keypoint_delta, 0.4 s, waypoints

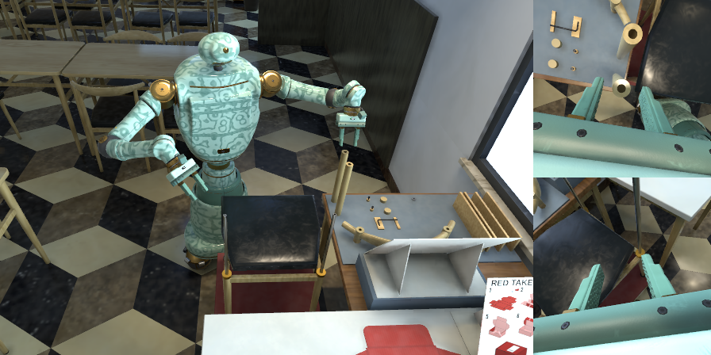R -204 945 1014, 62 66 -43, -56 0 -83, 51. L 384 881 1285, 1 94 -35, -100 0 -4, 48. Base. Camera 1976, 3 65 76, 100 -5 0

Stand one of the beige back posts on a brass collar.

R499500500 L497570500501501499501500499 B500500500
